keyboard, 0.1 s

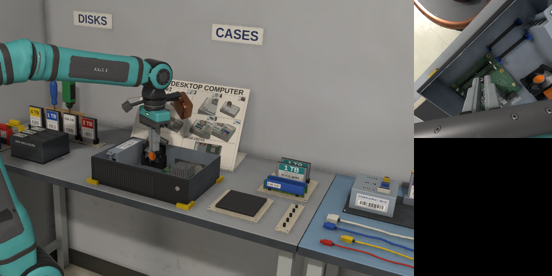R -138 491 1329, 1 100 0, -59 1 81, 8. Base. Camera 1430, 2 32 95, 100 -5 0

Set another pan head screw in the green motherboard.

> a2 f15 w1 x8
